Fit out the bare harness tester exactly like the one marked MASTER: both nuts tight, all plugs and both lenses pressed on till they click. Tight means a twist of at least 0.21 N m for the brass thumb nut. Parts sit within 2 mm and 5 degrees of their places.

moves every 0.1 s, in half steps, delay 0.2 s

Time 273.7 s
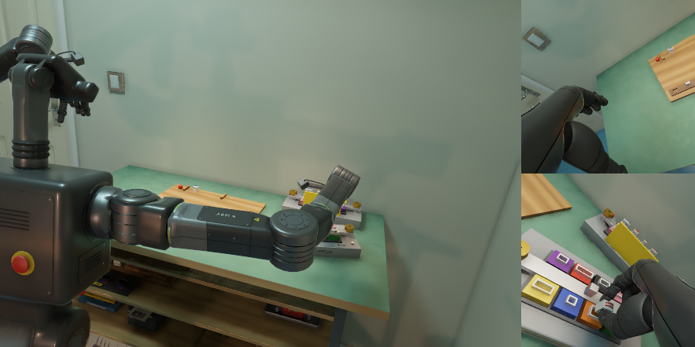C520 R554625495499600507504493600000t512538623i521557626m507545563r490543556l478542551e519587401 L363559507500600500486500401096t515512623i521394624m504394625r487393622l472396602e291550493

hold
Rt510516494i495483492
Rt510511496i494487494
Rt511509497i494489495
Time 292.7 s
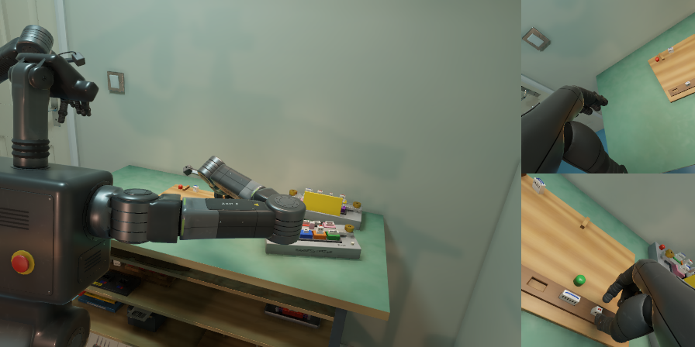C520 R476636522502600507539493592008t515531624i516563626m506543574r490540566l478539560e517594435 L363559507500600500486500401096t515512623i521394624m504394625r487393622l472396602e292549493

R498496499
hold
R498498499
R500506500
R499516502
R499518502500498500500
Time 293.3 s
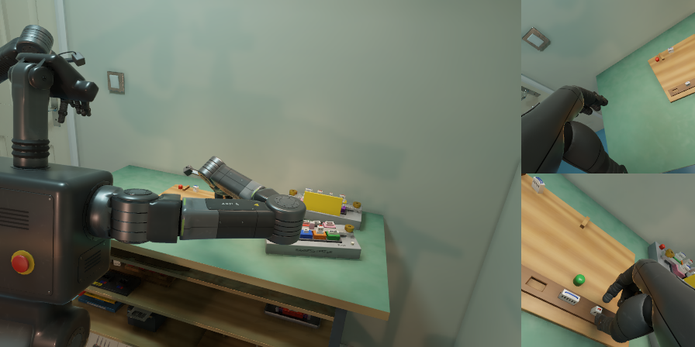C520 R477636522502600507539493592008t515531624i516563626m506543574r490540566l478539560e517594435 L363559507500600500486500401096t515512623i521394624m504394625r487393622l472396602e292549493

R498512499t500503500i500497500
R499506497t500505500i500495500
R499504497t500505500i500494500
R498502499t500505500i501494500
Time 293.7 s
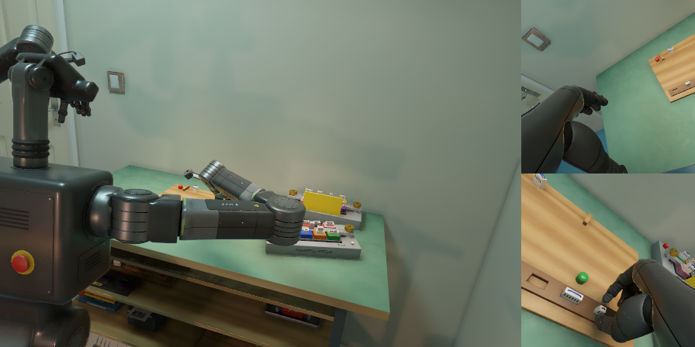C520 R477639522502600506538493592007t515531624i516563626m506543574r490540566l478539560e517595435 L363559507500600500486500401096t515512623i521394624m504394625r487393622l472396602e292550493

Rt500505500i501494500
Rt500505500i501494500
Rt500503499i500496499
Rt501508497i501491496m500500498r500500499l501500498
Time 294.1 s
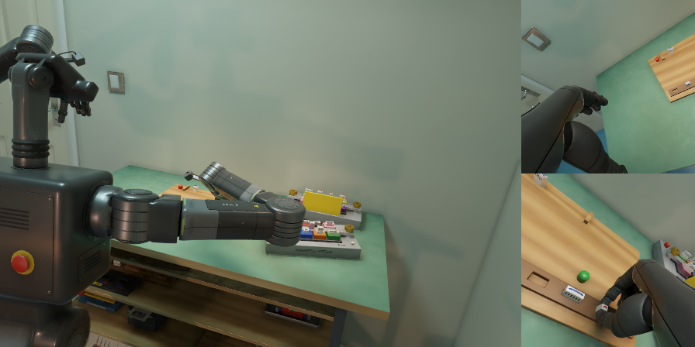C520 R477640522502600506538493592000t515536625i516557626m506543574r490540566l478539560e517595435 L363559507500600500486500401096t515512623i521394624m504394625r487393622l472396602e292549493

R501484496t501513494i502486493m500500497r500500497
R508456494500496500500t502516494m500500497l501500497
R531434485500492500500t502517494i503485494m500500497r500500497
R568426471500488500500t502516495m500500497r500500497l501500497
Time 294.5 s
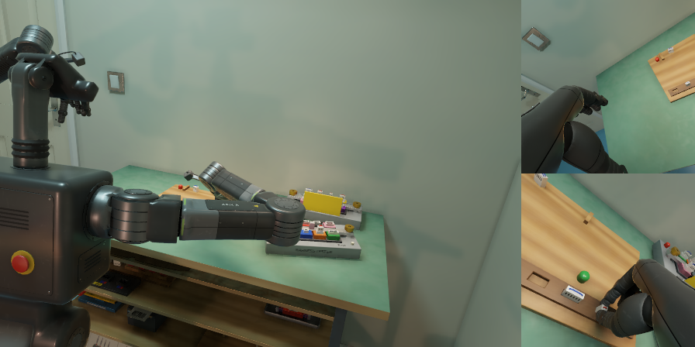C520 R477640522502600506538493592000t515537624i516554626m506543572r490540565l479539559e517595435 L363560507500600500486500401096t515512623i521394624m504394625r487393622l472396602e292550493

R600434457500486500500t502515495m500500497
R622444448500484500500m500500497r500500497l500500498
R628458445500484500500m500500497r500500497l500500498
R632468445500484500500
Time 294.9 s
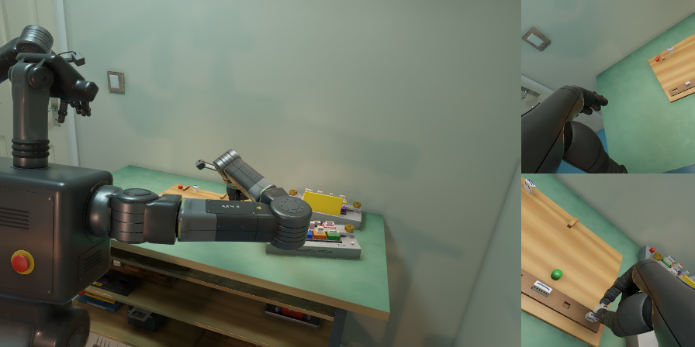C520 R489627517502600506531493595000t515538624i518555626m506544569r490540561l479539555e520590422 L363559507500600500486500401096t515512623i521394624m504394625r487393622l472396602e292549493

R632476445500484500500m500500497r500501497l500501498
R632482445500484500500e493496436
R629490446500484500500
R624500449501484498500m500501498r499501499l500501499
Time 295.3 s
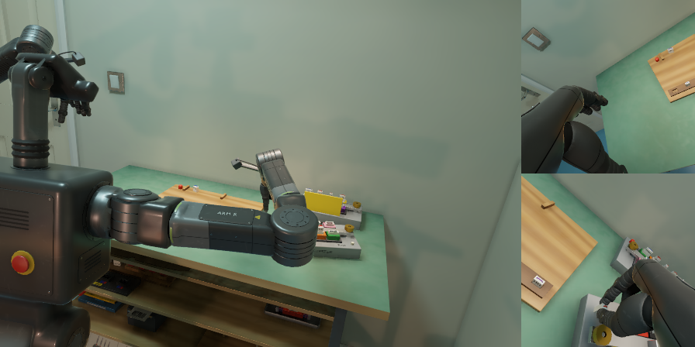C520 R515620506501600506521494598000t515538624i518555626m506544566r491540558l479539553e519586402 L363559507500600500486500401096t515512623i521394624m504394625r487393622l472396602e292550493

R603514456501486498500
R568528471501488498500
R533530486501490498500t503514495r500502499l500501499
R513518494
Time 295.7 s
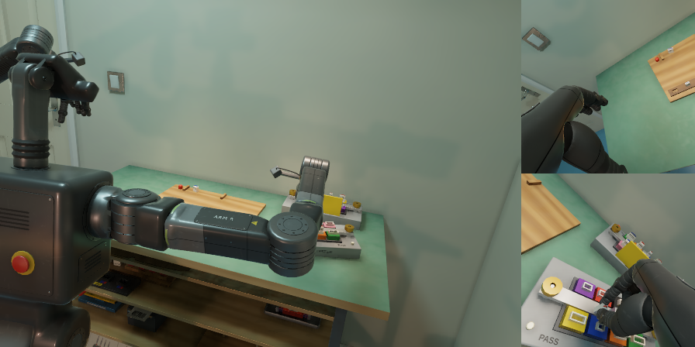C520 R539621496500600507511493599000t515538624i518555626m506544563r490542556l478541552e518586395 L363559507500600500486500401096t515512623i521394624m504394625r487393622l472396602e292550493

hold
hold
R496496499
R496496499500502500500
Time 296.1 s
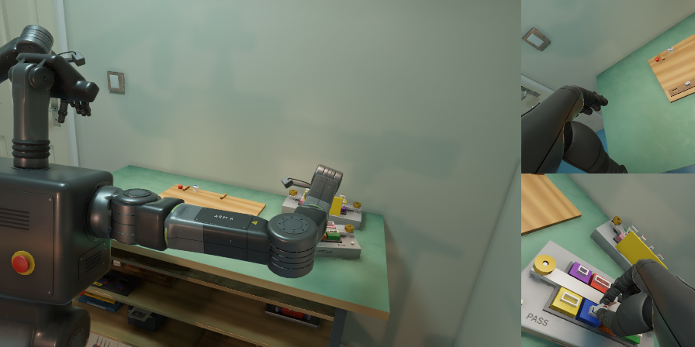C520 R544625494500600507506493600000t515538624i518555626m506545563r490543556l478542551e517586395 L363559507500600500486500401096t515512623i521394624m504394625r487393622l472396602e292550493

R497498501501508496500
R497500501505512493500
hold
R496500499503504499500
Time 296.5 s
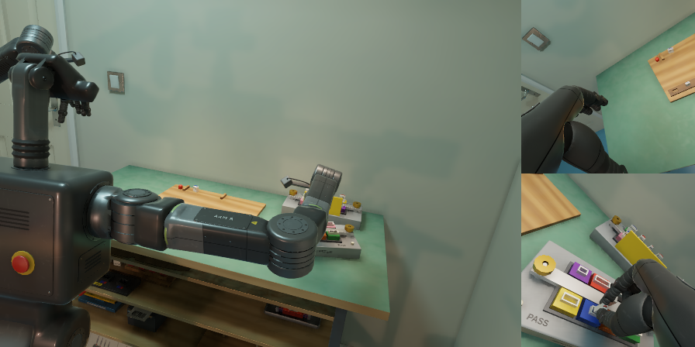C520 R544625494501600507508493599000t516538624i518555626m506545563r490543556l478542551e517586394 L363559507500600500486500401096t515512623i521394624m504394625r487393622l472396602e292550493

R498504499
R498506499
R498508499
R498508499
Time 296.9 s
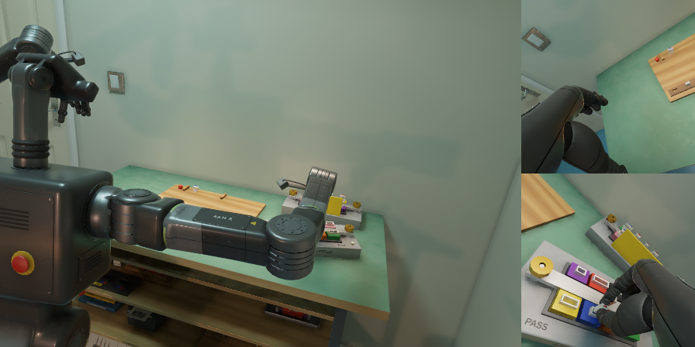C520 R544626494503600509512490599000t516538624i518555626m506545563r490543556l478542551e517586393 L363559507500600500486500401096t515512623i521394624m504394625r487393622l472396602e292550493

Rt504514495
hold
hold
R503512499498500506500t504520493i502479491
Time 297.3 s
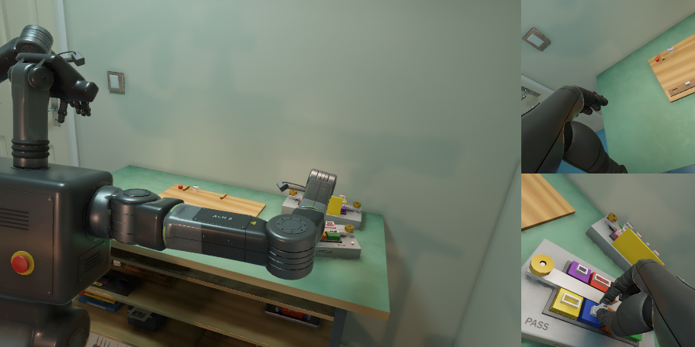C520 R544627495503599510512490599000t516538624i518555626m506545563r490543556l478542551e517586393 L363559507500600500486500401096t515512623i521394624m504394625r487393622l472396602e292550493

R505520498497500509500t504521492i503477490
R505528498
R503530499
R503530499496500501500t502521492
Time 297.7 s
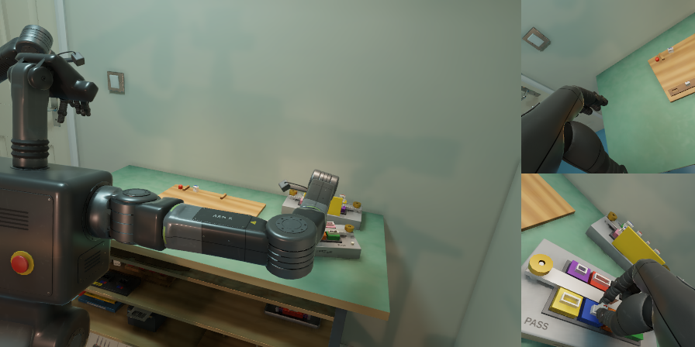C520 R544628494500600509513491599000t516539624i518555626m506545563r490543556l478542551e517586393 L363559507500600500486500401096t515512623i521394624m504394625r487393622l472396602e292550493

R501524498
R498514499
R497504501
R496498501
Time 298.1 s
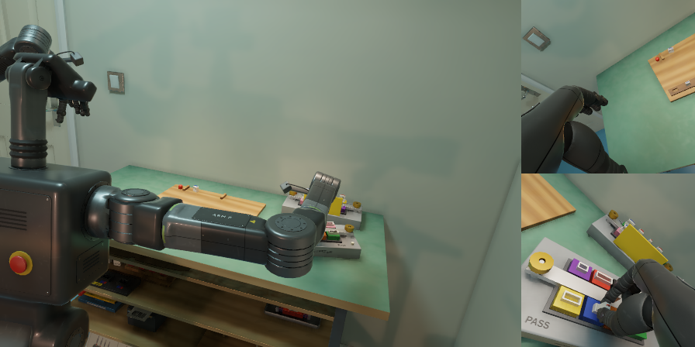C520 R544629494499600509513491599000t515539624i516555626m506545563r490543556l478542551e517586394 L363559507500600500486500401096t515512623i521394624m504394625r487393622l472396602e292550493

R496496501
R496496499
hold
hold
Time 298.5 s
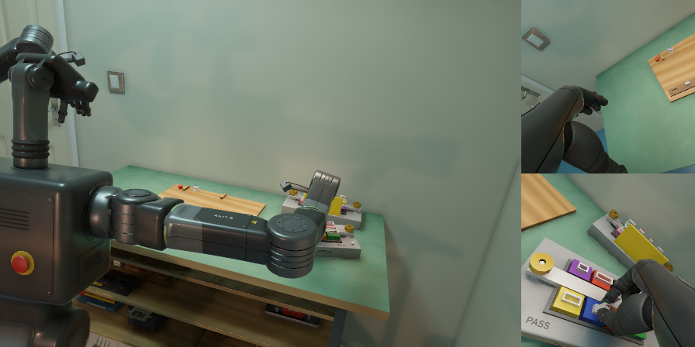C520 R544629495499600508513492599000t515539624i516555626m506545563r490543556l478542551e517586394 L363559507500600500486500401096t515512623i521394624m504394625r487393622l472396602e292550493

R496496501t503519492i504479491
Rt502514495i503484494
Rt501505498i501495498
R496498499t500499500i500501500
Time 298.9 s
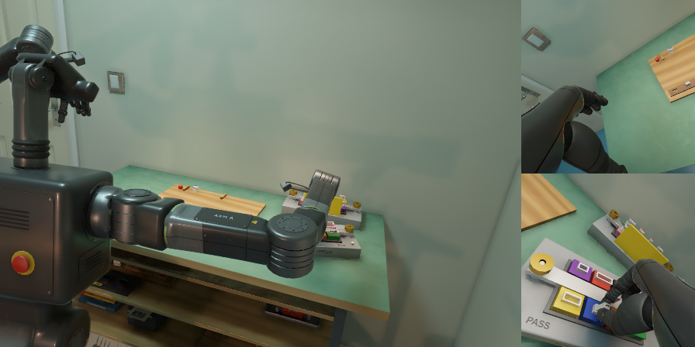C520 R544628495499600508513493599000t515539624i516555626m506545563r490543556l478542551e517586394 L363559507500600500486500401096t515512623i521394624m504394625r487393622l472396602e292550493

Rt500499500
Rt500498500i499501500
Rt500498500i499502500
Rt500494500i499506499m500500502r500499501l500499501
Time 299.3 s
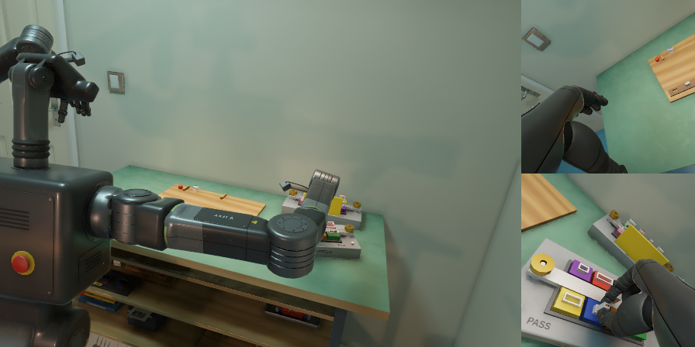C520 R544628495499600508513493599000t514537624i516557626m506545563r490543556l478542551e517586394 L363559507500600500486500401096t515512623i521394624m504394625r487393622l472396602e292550493

Rt500494500i499507499r500499502
Rt501496500i500505499m500499507r500498506l501498505
Ri500502500m500499504r500499504l501499503
R498496499500498500500i500499500m500499507r500498507l501499506
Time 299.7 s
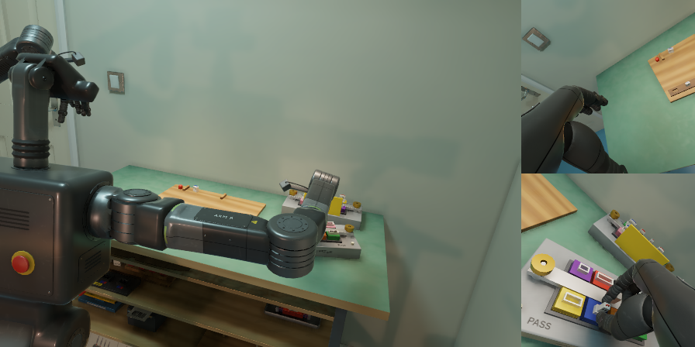C520 R544629495499600508513493599006t514532624i515562626m506545564r490542556l478541551e517586394 L363559507500600500486500401096t515512623i521394624m504394625r487393622l472396602e292550493

R496490499499492497500m500500505r500499505
R494486500499486496500m500500505r500499505l500499504
R496486501499488496500l500500502
R498492499m500500502
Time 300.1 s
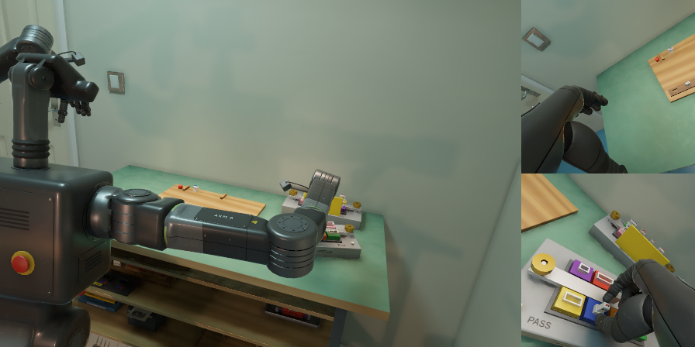C520 R544628495499600507511493599007t515531624i515563625m506543571r490540564l479540557e517586394 L363559507500600500486500401096t515512623i521394624m504394625r487393622l472396602e292550493

hold
hold
hold
R498498499
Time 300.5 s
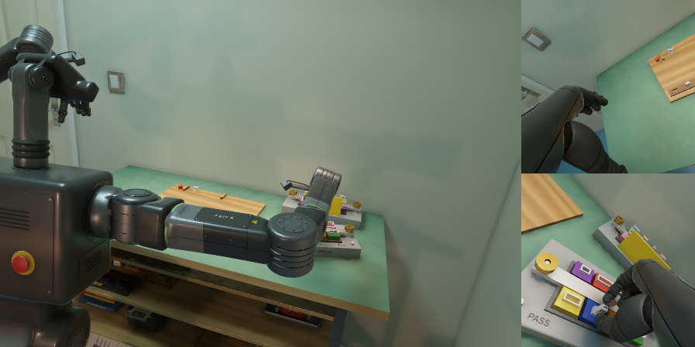C520 R544627495500600507505493600007t515531624i515563625m506543574r490540566l478539559e517586395 L363559507500600500486500401096t515512623i521394624m504394625r487393622l472396602e292550493

Rt500505500i500495500
hold
R498498499i501495500
Rt500505500i501495500
Rt500504500i501495500
Rt500504500i501495500
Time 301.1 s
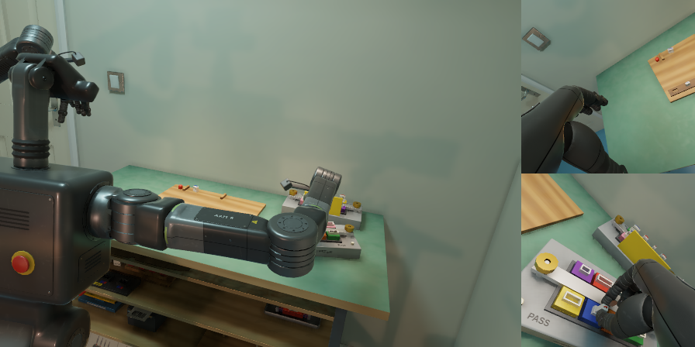C520 R544627495500600507505493600000t515536624i516558626m506543574r490540566l478539559e517586395 L363559507500600500486500401096t515512623i521394624m504394625r487393622l472396602e292550493

Rt500504498i500495498m500500499
Rt501512495i502487494m500500497r500500497l500500498
Rt502520491i503480490l501500497
Rt503521491i504480491m500500497r500500497
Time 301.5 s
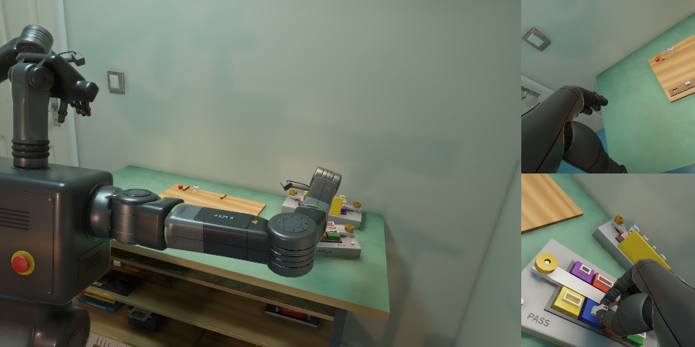C520 R544627495500600507505493600000t515537625i516556626m506543574r490540566l478539559e517586395 L363559507500600500486500401096t515512623i521394624m504394625r487393622l472396602e292550493

Rt502520492m500500497r500500497l501501498
Rm500500497r500500497l501500498
Rt503519492m500500497l500500498
Rm500500497r500500497l500500498
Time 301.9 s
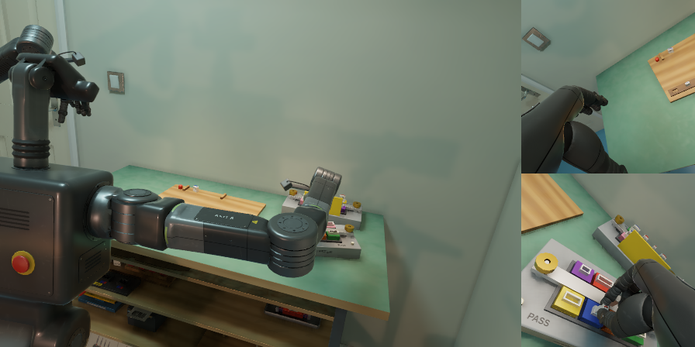C520 R544627495500600507505493600000t514538624i516555625m507543570r490540562l479540556e517586395 L363559507500600500486500401096t515512623i521394624m504394625r487393622l472396602e292550493

hold
R499498497m500500497r500501497l500501498
R499502497
R499508497m500500497l500501498
R499512497m500501498r499501498
R501514498
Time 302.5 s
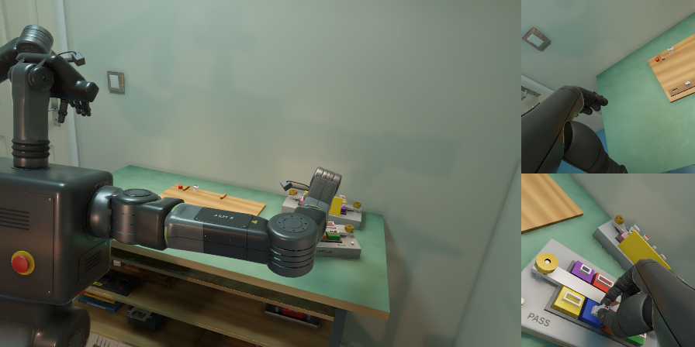C520 R544627495500600507505493600000t514539623i516555625m507544566r490541558l479541553e517586395 L363559507500600500486500401096t515512623i521394624m504394625r487393622l472396602e292550493

hold
Rt504519493m500501499r500502499l500501499
hold
hold
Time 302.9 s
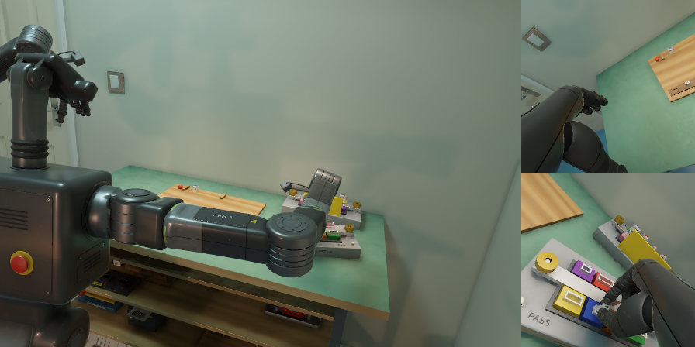C520 R544628495501600508505492600000t514539623i516555625m507545564r490541556l478541552e517586395 L363559507500600500486500401096t515512623i521394624m504394625r487393622l472396602e292550493

R501516498
R501522498
R501526496
R503524497
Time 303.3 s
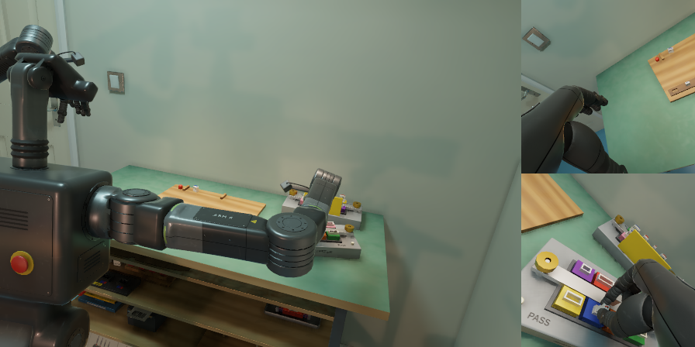C520 R544628495501600508505492600000t515539624i516555625m507545563r490543556l478542551e517586395 L363559507500600500486500401096t515512623i521394624m504394625r487393622l472396602e292550493

R503522497
hold
R501512498
R498504499
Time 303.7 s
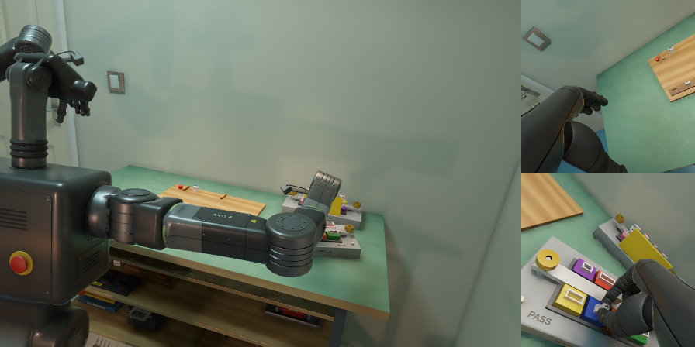C520 R544629495501600509505491599000t515539624i516555625m507545563r490543556l478542551e517586394 L363559507500600500486500401096t515512623i521394624m504394625r487393622l472396602e292550493

R498502499
hold
hold
hold
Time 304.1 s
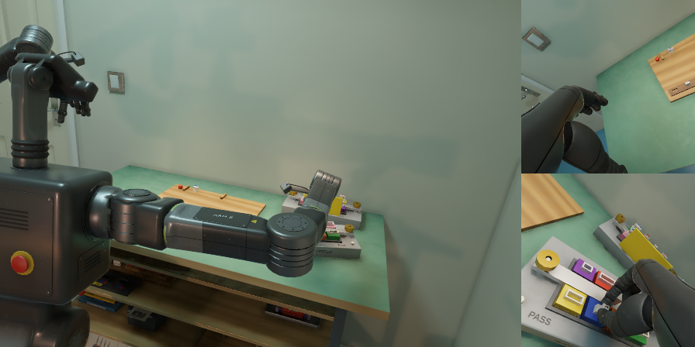C520 R544629495500600508505492600000t515539624i516555625m507545563r490543556l478542551e517586395 L363559507500600500486500401096t515512623i521394624m504394625r487393622l472396602e292550493

R498498499
R496494499
hold
hold
R498494499
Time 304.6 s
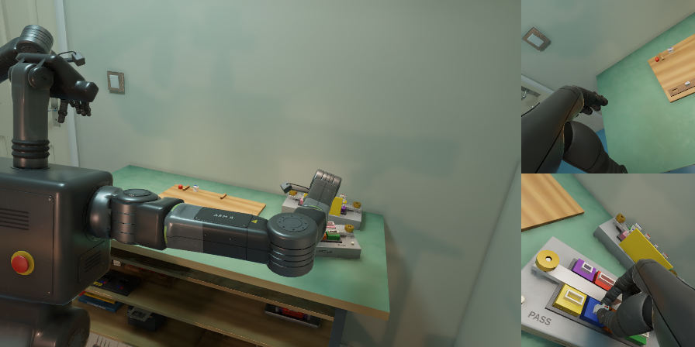C520 R544629495500600507505493600000t515538624i516555625m507545563r490543556l478542551e517586395 L363559507500600500486500401096t515512623i521394624m504394625r487393622l472396602e292550493

hold
hold
hold
hold
R496494499
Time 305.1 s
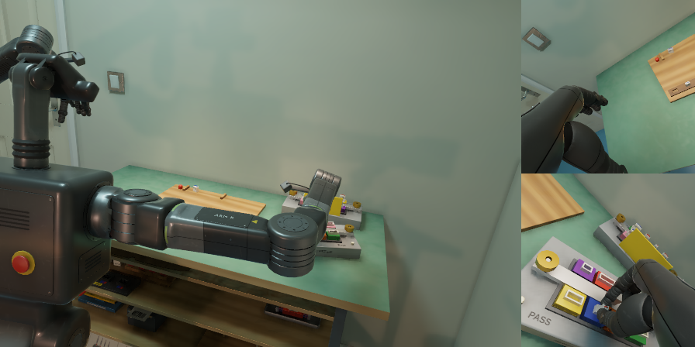C520 R544629495500600507505493600000t515538624i516555625m507545563r490543556l478542551e517586395 L363559507500600500486500401096t515512623i521394624m504394625r487393622l472396602e292550493

hold
hold
Rt502515494i503485494
Rt501505498i501495498
Rt500499500i500501500
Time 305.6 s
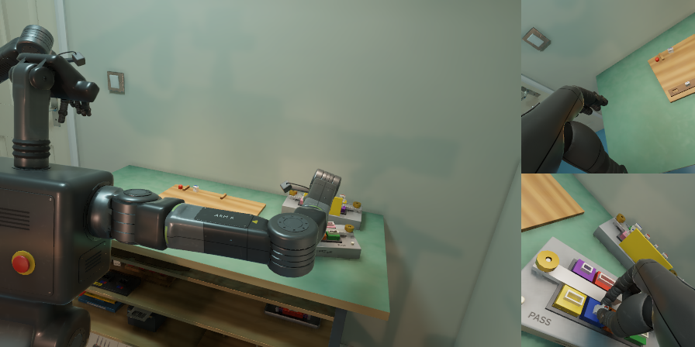C520 R544628495500600507505493600000t515538624i516555625m507545563r490543556l478542551e517586395 L363559507500600500486500401096t515512623i521394624m504394625r487393622l472396602e292550493

R496494499t500499500i499501500
Rt500498500i499502500
Rt500498500i499502500
Rt500496500i499504500m500500502r500499501l500499501
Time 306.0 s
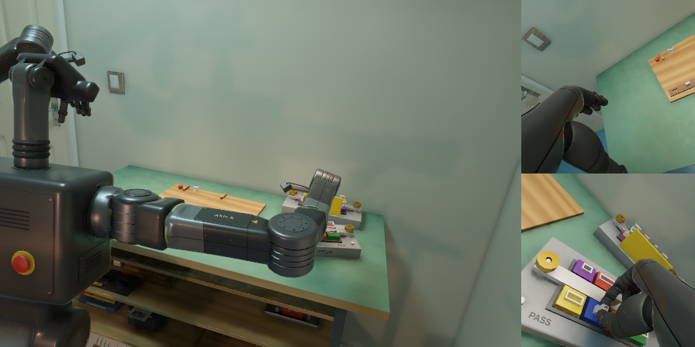C520 R543628495500600507505493600000t515536624i516557626m507545563r490543556l478542551e517586395 L363559507500600500486500401096t515512623i521394624m504394625r487393622l472396602e292550493

Ri499504500m500501504r500499502
Rm500499505r500498506l500499504
Rt501498500i500502500m500498507r500499504l501498506
R498494499t501498500i500502500r500497505
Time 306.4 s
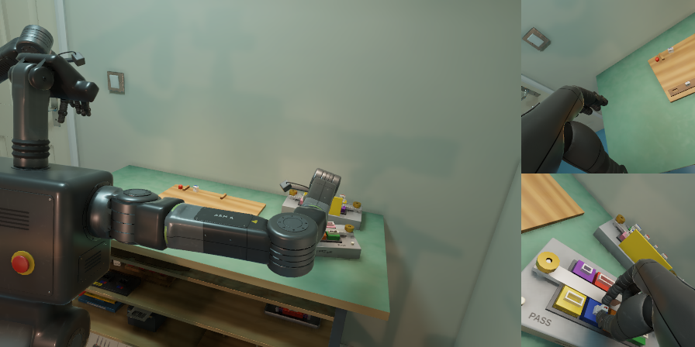C520 R543628495500600507505493600005t514533624i515560626m507546565r490542557l478541551e517586395 L363559507500600500486500401096t515512623i521394624m504394625r487393622l472396602e292550493

R496474501m499501503r500498504l500500503
R486454504500504500500m499500502l500500502
R452452515500510500500m500500502l500500502
R417464530500516500500m500499503r500501501l501499502
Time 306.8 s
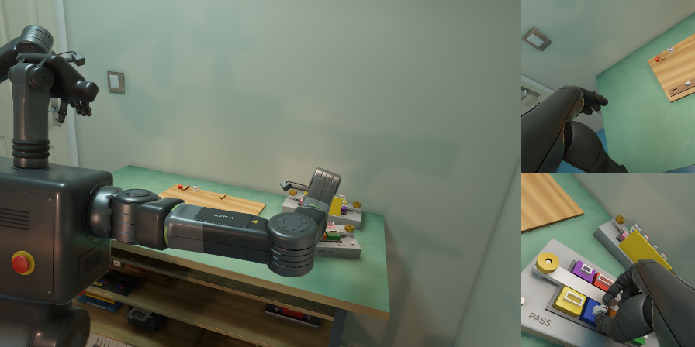C520 R543626495500600507505493600007t515531624i515563626m507544571r490539563l478540557e517586395 L363559507500600500486500401096t515512623i521394624m504394625r487393622l472396602e292550493

R392482542500518500500r500501501
R381496547500518500500r500501501
R377508548500516500500r500501501
R379514548500516500500
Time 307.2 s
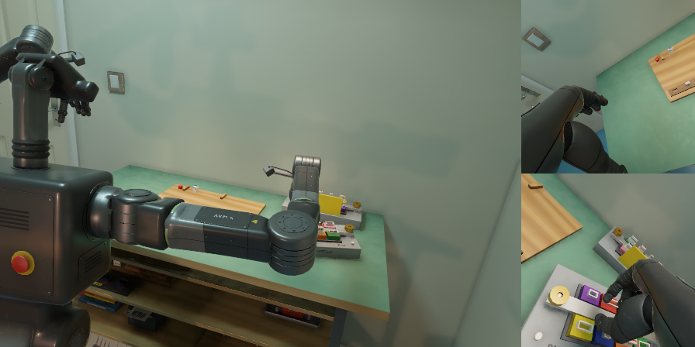C520 R530620500501600507515493599008t515531624i515564626m506543574r490540565l479539559e518586396 L363559507500600500486500401096t515512623i521394624m504394625r487393622l472396602e292550493

R381522547499516502500
R385528544499516502500
R392538540500516500500e502518585
R407546535500516500500e497514580
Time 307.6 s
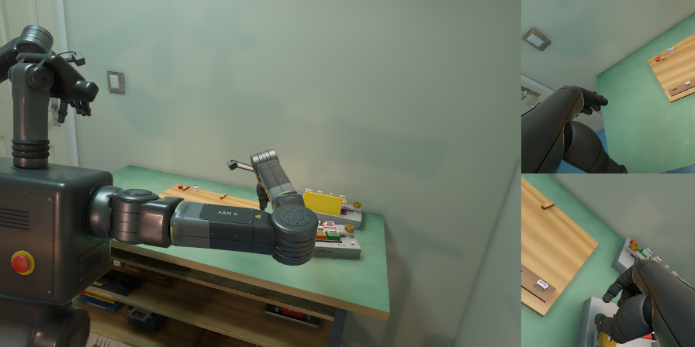C520 R506623510502600507525493596008t515531624i515564626m506543574r490540566l479539559e520588408 L363559507500600500486500401096t515512623i521394624m504394625r487393622l472396602e292550493

R439548523502514501500
R467546510
R489530500500504500500
hold
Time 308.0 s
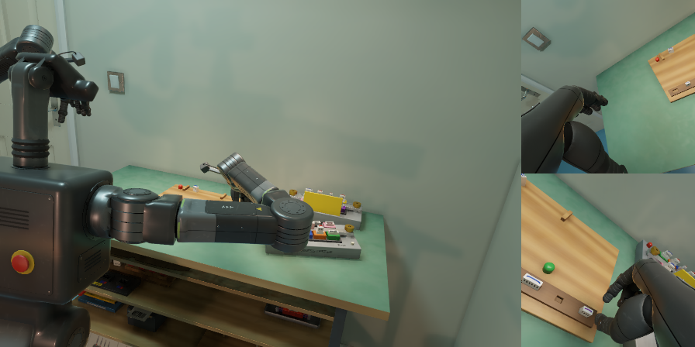C520 R489631517502600506535493593008t515531624i515564626m506543574r490540566l479539559e519591423 L363559508500600500486500401096t515512623i521394624m504394625r487393622l472396602e292549493

hold
hold
hold
R499498497
R501500498
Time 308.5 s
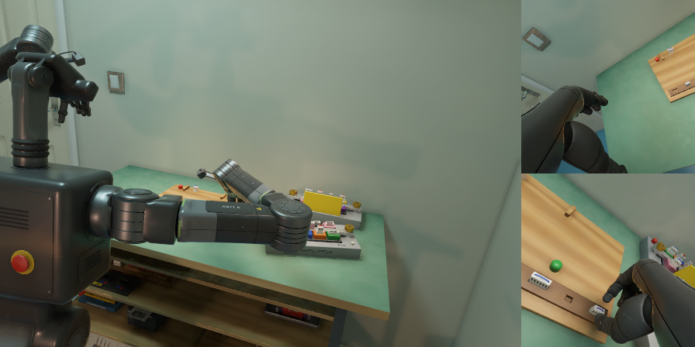C520 R487636518502600506537493593008t515531624i515564626m506543574r490540566l479539559e519592424 L363559507500600500486500401096t515512623i521394624m504394625r487393622l472396602e292549493

hold
hold
hold
R498506499500502500500
R499516502500504500500
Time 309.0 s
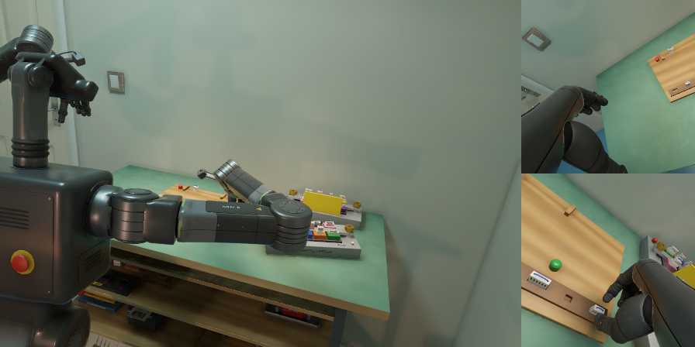C520 R488636518502600506537493593008t515531624i515564626m506543574r490540566l479539559e519592424 L363559507500600500486500401096t515512623i521394624m504394625r487393622l472396602e292549493

R499518502
R498512499t500502500i500497500
R499506497t500504500i501495500
R499504497i501494500
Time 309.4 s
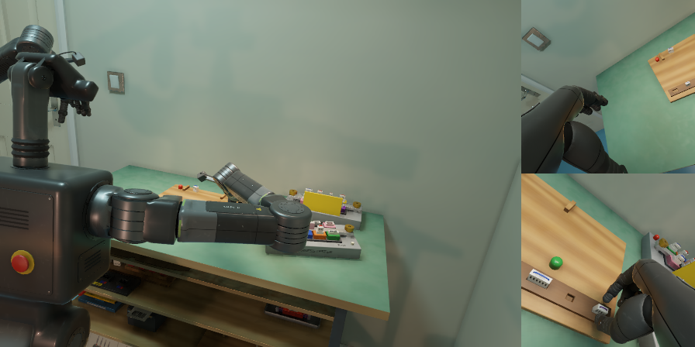C520 R488639518502600506539494592008t515531624i515564626m506543574r490540566l479539559e519593425 L363559508500600500486500401096t515512623i521394624m504394625r487393622l472396602e292549493

Rt500504500i501494500
Rt500503500i500494500
Rt500503500i500494500
Rt500504500i500496500
